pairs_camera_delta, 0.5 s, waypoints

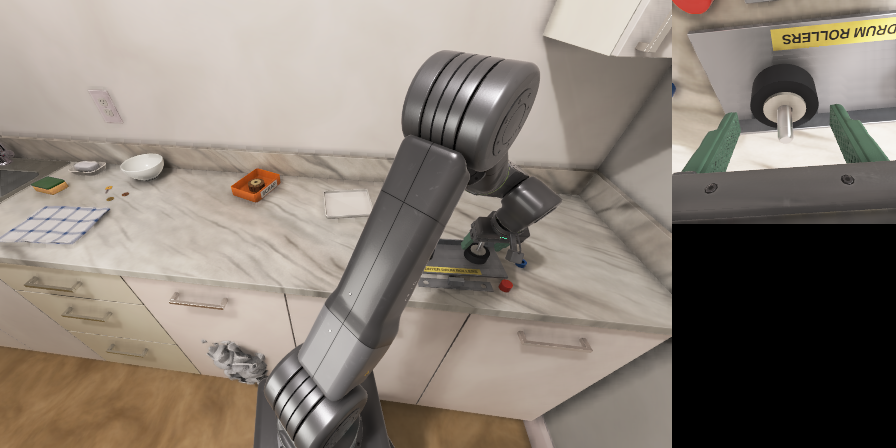R 396 59 745, 3 45 89, -100 -5 6, 78. Base. Camera 600, 0 -75 -66

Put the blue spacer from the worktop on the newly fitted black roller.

position x=+51 y=-34 z=-38 rotation rx=+0.0 ry=+0.0 rz=+0.0 grip=-32 | base forward=+0 left=+0 turn_left=+0.0
